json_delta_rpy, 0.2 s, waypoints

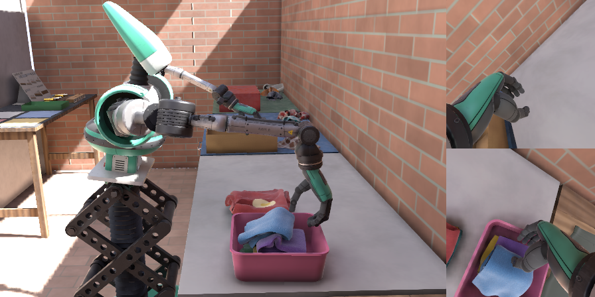R 550 -476 125, -48 14 -86, 83 -23 -50, 40, tips 15 19 124, 21 75 125, 4 75 125, -12 75 121, -27 77 109. L 474 350 155, 22 -5 -97, -95 23 -22, 33, tips 15 -23 124, 21 -70 125, 4 -71 125, -12 -71 121, -27 -73 109. Base. Camera 348 -1544 600, 0 96 -27, 100 0 -2

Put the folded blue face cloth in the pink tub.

{"right": {"position": {"x": 0.3, "y": 0.1, "z": 0.4}, "rotation": {"roll": -0.1, "pitch": 0.0, "yaw": 0.0}, "thumb": {"thumb_x": -0.2, "thumb_y": 0.1, "thumb_z": 0.0}, "index": {"index_x": 0.2, "index_y": 0.6, "index_z": 0.1}, "middle": {"middle_x": -0.1, "middle_y": 0.1, "middle_z": 0.3}, "ring": {"ring_x": 0.0, "ring_y": 0.1, "ring_z": 0.0}, "little": {"little_x": 0.1, "little_y": -0.5, "little_z": -0.2}}, "left": {"position": {"x": 0.1, "y": 0.2, "z": 0.0}, "thumb": {"thumb_x": -0.2, "thumb_y": 0.5, "thumb_z": -0.2}, "index": {"index_x": 0.0, "index_y": 0.2, "index_z": 0.0}, "middle": {"middle_x": 0.0, "middle_y": -0.8, "middle_z": -0.1}, "ring": {"ring_x": -0.1, "ring_y": 0.7, "ring_z": 0.1}, "little": {"little_x": -0.6, "little_y": 0.5, "little_z": -0.4}}, "base": {"forward": 0.0, "left": 0.1, "turn_left": 0.0}}
